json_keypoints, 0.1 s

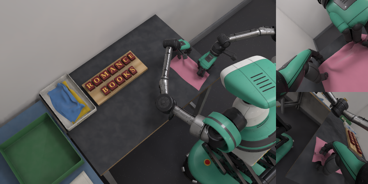R 432 -63 20, 0 1 -100, 2 100 1, 39, tips 15 20 124, 24 74 125, 6 74 125, -10 40 66, -21 39 59. L 600 -51 19, -1 0 -100, 3 100 0, 40, tips 15 -20 124, 23 -75 125, 6 -75 125, -10 -40 66, -21 -40 59. Base. Camera -6 737 1520, 36 -25 -90, -64 -77 -4
{"right": {"points": [431.9, -64.8, 140.1, 431.3, -92.7, 19.6, 432.3, -33.4, 20.5], "thumb": [14.7, 19.9, 123.9], "index": [23.9, 74.4, 125.4], "middle": [6.4, 74.2, 124.7], "ring": [-9.8, 40.0, 65.9], "little": [-21.0, 39.1, 59.4]}, "left": {"points": [600.9, -50.6, 138.9, 600.9, -20.9, 18.8, 599.2, -80.8, 18.9], "thumb": [15.1, -19.6, 124.2], "index": [23.3, -74.6, 125.1], "middle": [5.9, -74.6, 124.9], "ring": [-10.2, -40.5, 66.1], "little": [-21.2, -39.6, 59.1]}, "base": [0.0, 0.0, 0.000]}

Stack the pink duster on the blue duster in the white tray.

{"right": {"points": [431.8, -65.4, 138.1, 431.2, -93.3, 17.6, 432.2, -33.9, 18.5], "thumb": [14.8, 19.7, 124.0], "index": [23.9, 74.5, 125.3], "middle": [6.3, 74.2, 124.7], "ring": [-9.9, 40.2, 65.2], "little": [-20.7, 39.1, 59.6]}, "left": {"points": [601.0, -50.9, 136.8, 601.0, -21.3, 16.7, 599.3, -81.2, 16.9], "thumb": [15.3, -19.5, 124.3], "index": [23.3, -74.7, 125.1], "ring": [-10.2, -40.6, 66.0], "little": [-20.9, -39.6, 59.2]}, "base": [-0.1, -0.2, 0.000]}
